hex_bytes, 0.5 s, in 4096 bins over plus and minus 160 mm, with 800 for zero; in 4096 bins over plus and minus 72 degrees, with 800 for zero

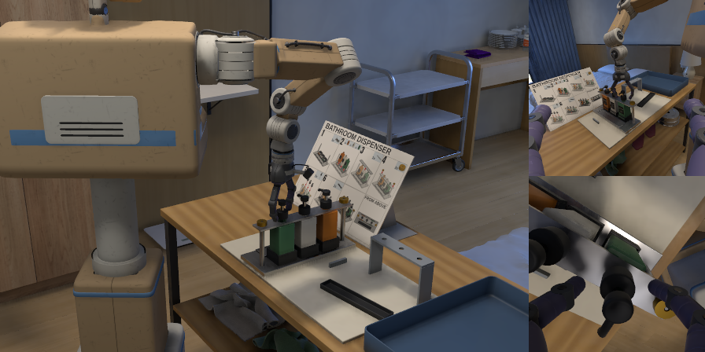R 48 793 1710, 0 100 0, -48 0 -88, 61, tips 0 -39 146, 0 39 146. L -489 524 1802, 99 7 -15, -16 7 -99, 126, tips 0 75 146, 0 -74 147. Base. Camera 1784, 0 37 93, 100 0 0

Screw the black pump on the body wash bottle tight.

7FD7FA80980A804183831800800800800800800800800800800800800000800800800800800800800800800
